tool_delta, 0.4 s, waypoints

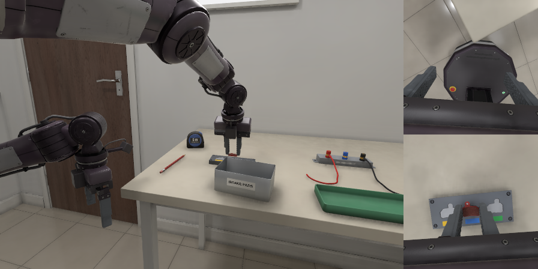R 109 238 713, 10 95 31, 96 0 -28, 26. L -254 321 486, 0 100 0, 66 0 -75, 110. Camera 1044, 0 25 97, 100 -1 0

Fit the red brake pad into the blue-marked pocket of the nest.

R498500504501500497489 L500500500500500500500
